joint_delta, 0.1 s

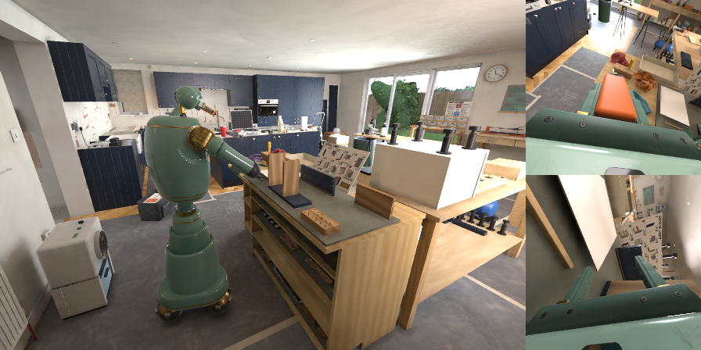R joints 57 22 -91 99 18 -118 51, 553 -125 941, 92 -31 -26, 24 -9 97, 75. L joints 54 79 3 108 109 -102 47, 468 490 1357, 87 0 -49, -2 -100 -2, 42. Torso joints 365. Base. Camera -426 -1279 1431, 61 73 -32, 77 -64 -1

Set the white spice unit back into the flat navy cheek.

R509497487465488541500500 L500500501501500500500490 B500500500
